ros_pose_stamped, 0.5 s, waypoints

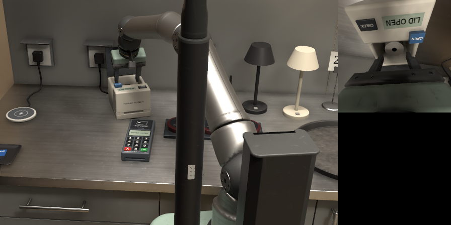R 753 239 103, 36 6 -93, -16 99 0, 63. Base. Camera -839 284 790, 88 -11 -46, -12 -99 1
pose: {position: {x: 0.7526, y: 0.2388, z: 0.1026}, orientation: {x: -0.079, y: 0.980, z: 0.014, w: 0.183}}
gripper: {position: 0.0630}
base: {forward: 0.0000, left: 0.0000, turn_left: 0.000}

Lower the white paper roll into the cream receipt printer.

pose: {position: {x: 0.7013, y: 0.2310, z: 0.2015}, orientation: {x: -0.075, y: 0.975, z: 0.014, w: 0.210}}
gripper: {position: 0.1030}
base: {forward: 0.0001, left: 0.0002, turn_left: 0.000}
